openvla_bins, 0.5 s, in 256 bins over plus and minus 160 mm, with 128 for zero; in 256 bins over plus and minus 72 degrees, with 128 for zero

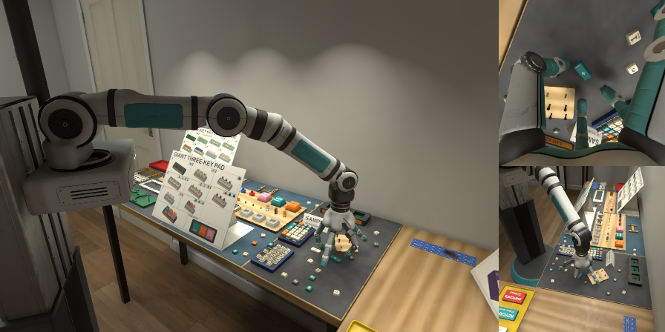R 288 273 996, 2 94 34, -61 -25 75, 66, tips 0 -41 147, 113 -36 129, 24 33 147, -24 33 147, -108 -35 134. Base. Camera 644, -2 -94 -34

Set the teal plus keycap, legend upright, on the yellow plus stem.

127 139 128 128 128 129 83 128 136 128 128 128 128 124 122 128 132 122 128 127 128 127 128 128 128
